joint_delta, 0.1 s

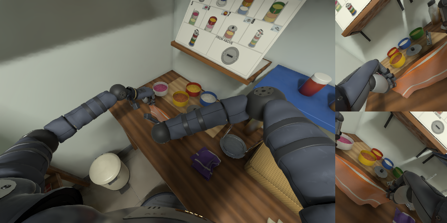R joints 80 2 -116 101 41 -107 140, 473 -8 137, 22 -14 -97, 81 -52 26, 0, tips 15 39 125, 22 51 126, 4 50 125, -12 47 122, -27 49 109. L joints 39 43 -49 89 67 -40 -15, 609 169 135, 19 -17 -97, -71 65 -26, 0, tips 15 -38 125, 22 -52 126, 4 -52 126, -13 -47 122, -28 -49 109. Torso joints 792. Base. Head 8 52. Camera 125 11 697, 61 9 -79, 14 -99 0

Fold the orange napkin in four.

R480486488491485496512500t501518494i498489496m500496498r500500500l500500500 L474514503508502525492500t502481493i499511496m500506497r500500500l500499500 B500500500 E501500
